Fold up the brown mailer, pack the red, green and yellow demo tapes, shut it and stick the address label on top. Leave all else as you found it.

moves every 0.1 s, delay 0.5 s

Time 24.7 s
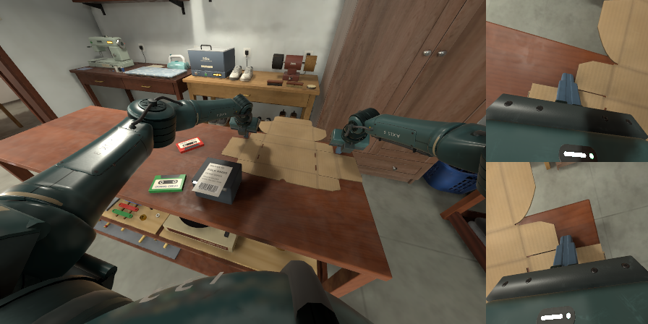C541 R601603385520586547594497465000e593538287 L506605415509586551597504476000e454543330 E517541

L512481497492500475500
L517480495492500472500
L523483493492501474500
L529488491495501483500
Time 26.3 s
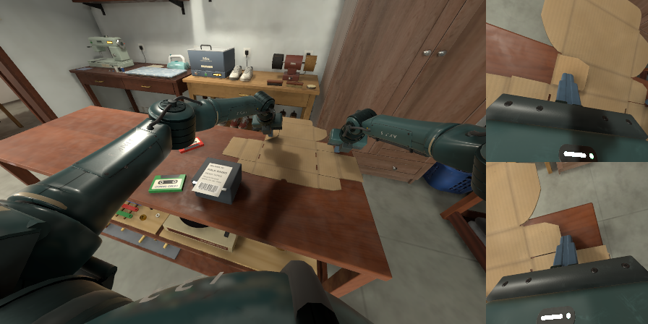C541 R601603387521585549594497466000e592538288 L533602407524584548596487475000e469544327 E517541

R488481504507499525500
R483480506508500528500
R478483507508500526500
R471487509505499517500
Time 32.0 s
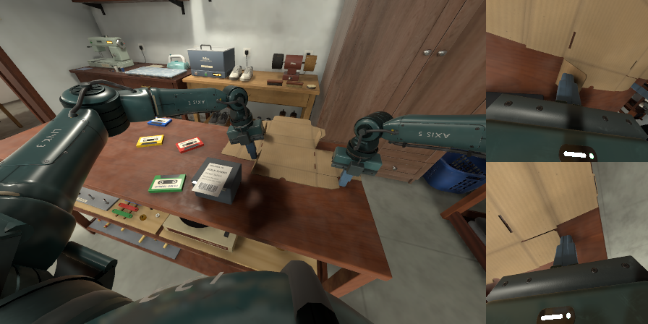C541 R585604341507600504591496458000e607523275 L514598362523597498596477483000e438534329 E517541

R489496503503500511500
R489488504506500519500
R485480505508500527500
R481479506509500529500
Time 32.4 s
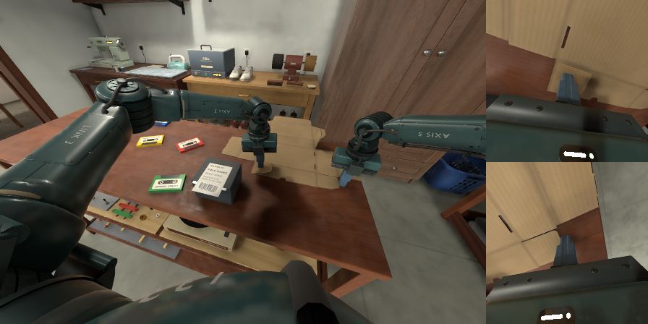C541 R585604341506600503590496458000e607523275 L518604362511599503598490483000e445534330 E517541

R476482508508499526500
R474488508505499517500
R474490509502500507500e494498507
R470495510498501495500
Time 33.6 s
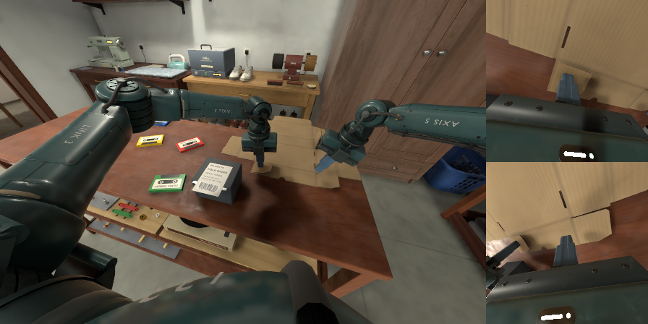C541 R561596348479597512588524459000e603524279 L518604362511599503598490483000e445534330 E517541

R510460493501500499500e509475487 L515447517503502502540
R511447481503499495500e513460477 L531467528508506504540
R507453468505496491500e513458472 L540494537512510506540
R502484462505492491500e513472476 L533526535510509506540
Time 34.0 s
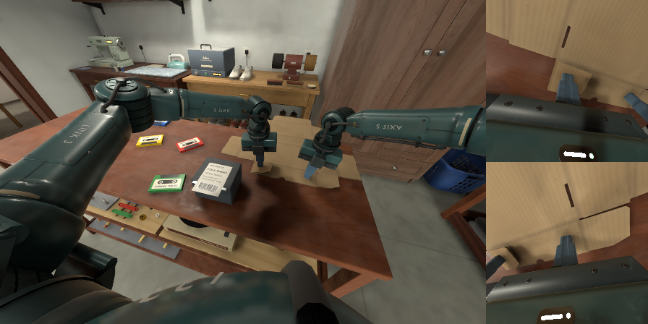C541 R557603349492599508590510458000e596525283 L517600362511599502598490483000e443531329 E517541

R498516463504489492500 L521544525507505504540
R498521476502492495500 L509536514504502501540
R499509491 L503515505502501500532
hold
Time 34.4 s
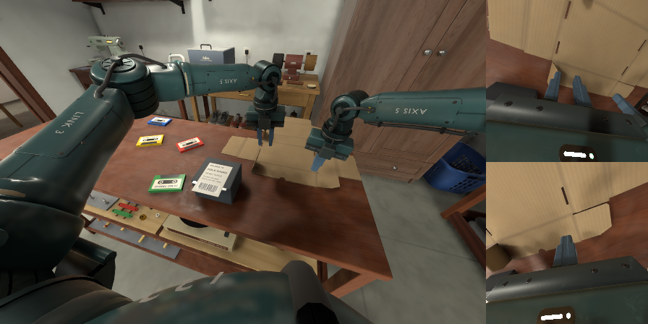C541 R561587343498599511591507459000e601511275 L525583371507599509597495477033e460526328 E517541

hold
hold
hold
hold
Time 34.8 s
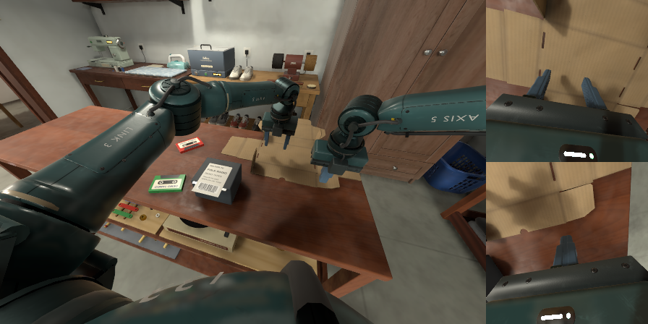C541 R560590331506598517596500470000e604508271 L533596379504598517595502470074e470534326 E517541

hold
R519505508498503502500 L501513505
R539509516496506504500 L501524508501500500500
R550512520494507505500 L501525506501500500500
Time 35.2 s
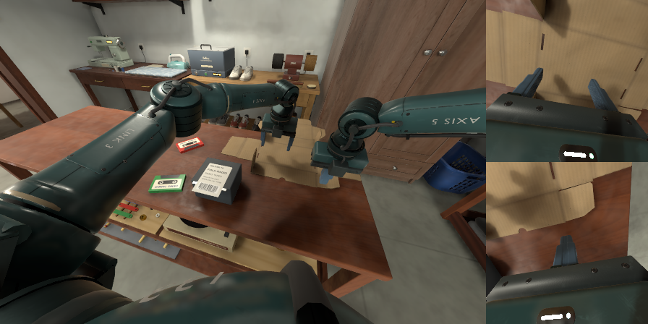C541 R560590331506599516595500470000e604509271 L533596379504598517595502470088e470534326 E517541

R547513519494506504500 L500516503
R539521514496505503500 L500511501
R531530509497504502500 L501511501
R518529505 L500514500
R504521503e497507505 L500517500
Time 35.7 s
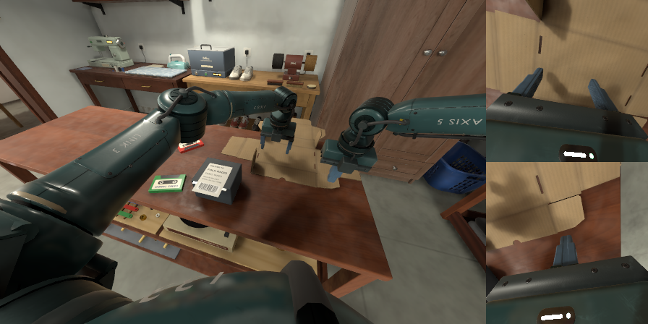C541 R576594337501600510593503463000e608515270 L533604382504598518595502470088e472538326 E517541

R495512503500500500500 L500517500
R492506504500500502500 L500517500500499502500
R488506505501500503500 L500517500
R486506505501500504500
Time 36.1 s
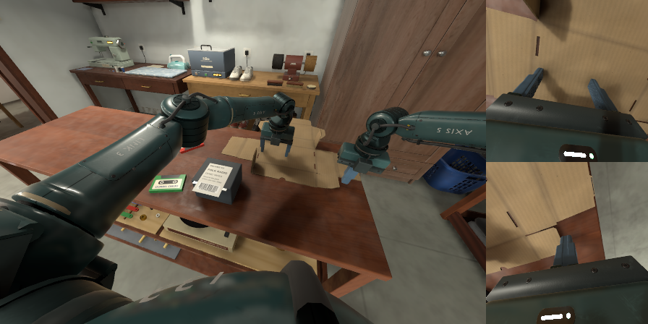C541 R587603341498600506591504458000e611524272 L533605382505598518595500470087e472540327 E517541

R488502504502500507500
R491497504503500511500
R489489504505500516500
R486481505506499520500
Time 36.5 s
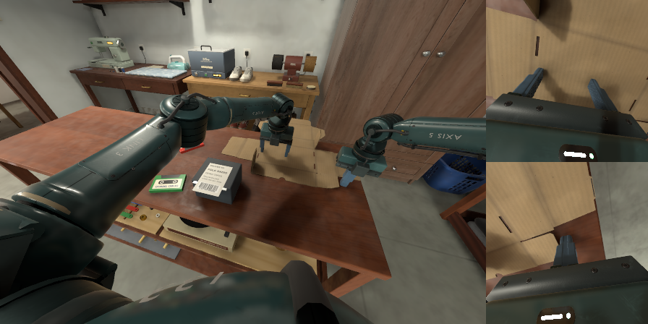C541 R585604342498600507591505458000e610524274 L533605383506598519595500470087e472540327 E517541

R482480507506499522500
R478483508506500521500
R472488510504500515500
R472492510501500505500
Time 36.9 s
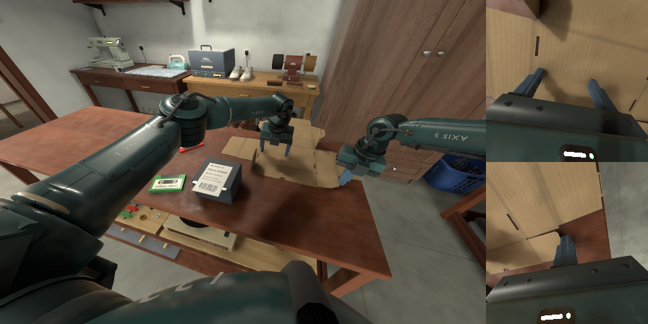C541 R583602342486598510589517458000e613526270 L533605383506598519595500470087e472540327 E517541

R469496511498500494500e480486519
R468501511496500485500e467478529
R471512510494500481500e460483533
R476522509494500481500e458491531
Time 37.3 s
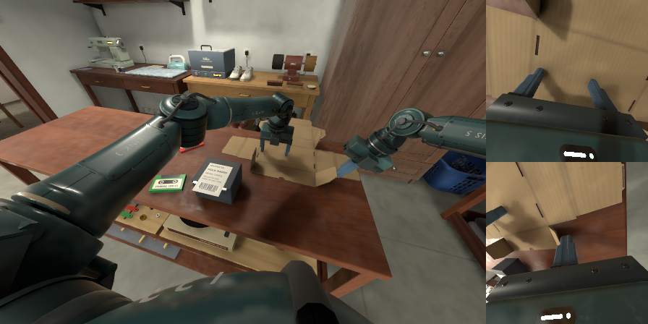C541 R576594344461590518582543461000e618530266 L533605383506598519595500470087e472540327 E517541

R485528506495500485500e465499525
R492526504497500490500
R498517502
R501504501
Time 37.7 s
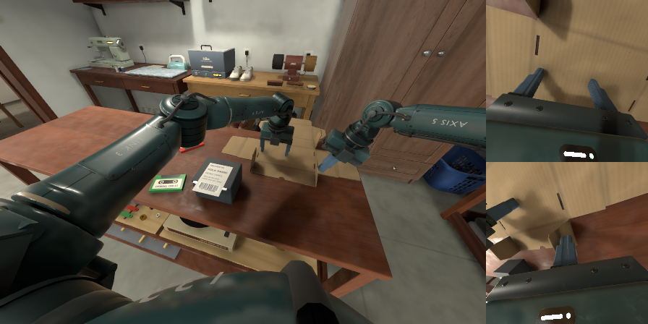C541 R563595348477596513588527460000e606523277 L534605383506598519595500470087e472540327 E517541

R506486499500501502500
R511464494501501502500
R511449482504499497500
R507453470504496490500
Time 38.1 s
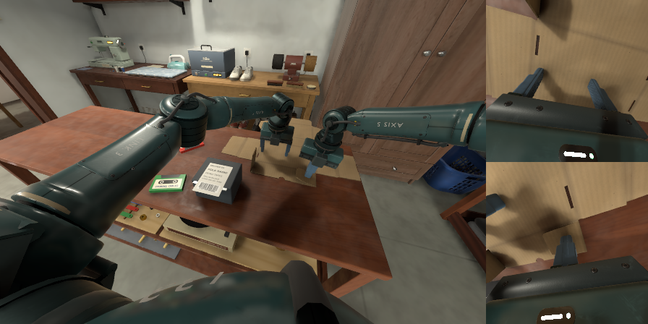C541 R558603350492599508590510459000e596524284 L533605383506598519595500470087e472540327 E517541

R502485464504492488500e507468478
R499516465504489490500e505483486
R499522478502492495500
R500510492
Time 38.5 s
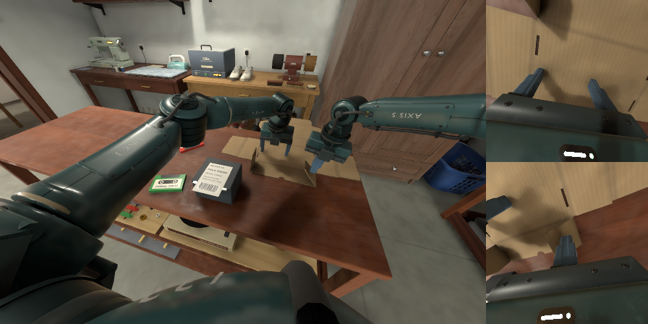C541 R561587344495599512591510460000e601516278 L533605383506598519595500470087e472540327 E517541

hold
hold
hold
hold
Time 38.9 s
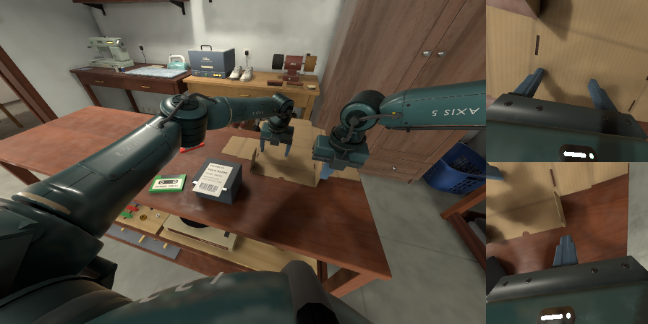C541 R561589332505598517596500470000e603507271 L533605383506598519595500470087e472540327 E517541

R500502502
R501503503
R501503504
R501502503
hold
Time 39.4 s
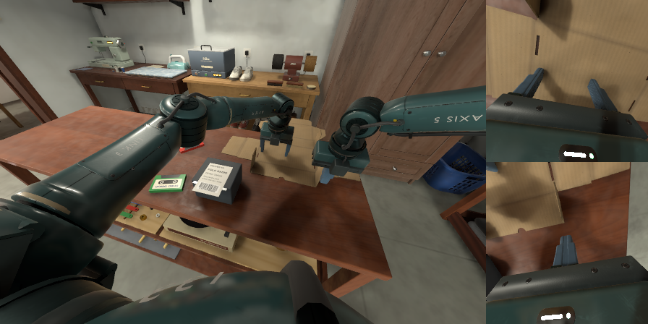C541 R561590332505598517596500471000e603507271 L533605383506598519595500470087e472540327 E517541

hold
R500511504494500501500
R501521507489500503500
R501526508486501504500
R501522508487501504500
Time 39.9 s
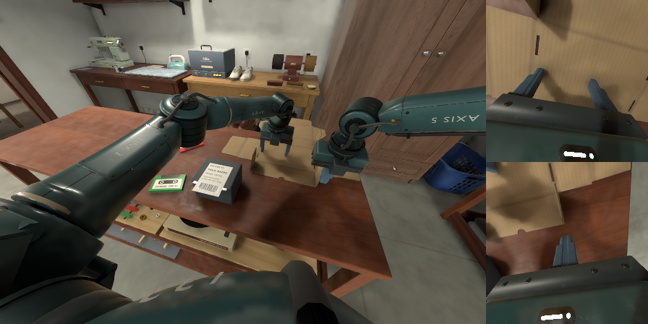C541 R561590332505598517596500471000e603508272 L533605383506598519595500470087e472540327 E517541

R502508512492500503500
R504492517497500501500
R506482519
R507481521
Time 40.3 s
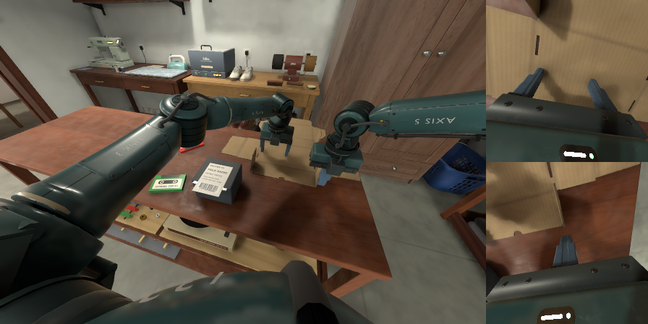C541 R561596334502600504595500470000e601514277 L533605383506598519595500470087e472540327 E517541

R508484523
R507487525
R508491527
R509496529
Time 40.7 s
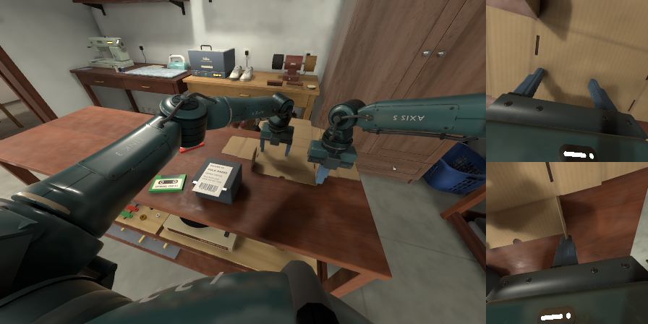C541 R562595339499600496595500470000e598518281 L534605383506598519596500471087e472540327 E517541

R510502530
R510507529
R509512526
R508511522
